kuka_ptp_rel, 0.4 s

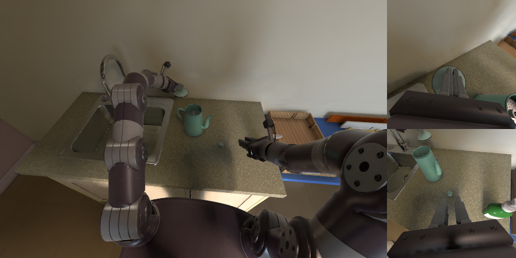R joints 14 -13 25 141 108 33 35, 386 -152 189, 64 37 -67, 50 -87 0, 21. L joints 12 59 -4 63 66 44 86, 730 183 179, 62 -52 -59, -64 -77 0, 3. Torso joints 749. Base. Camera 18 11 708, 61 8 -78, 13 -99 0

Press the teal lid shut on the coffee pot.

L: PTP_REL {A1 0.95, A2 -18.33, A3 4.71, A4 19.83, A5 6.97, A6 -4.37, A7 -7.36}
L: GRIP(0.0)
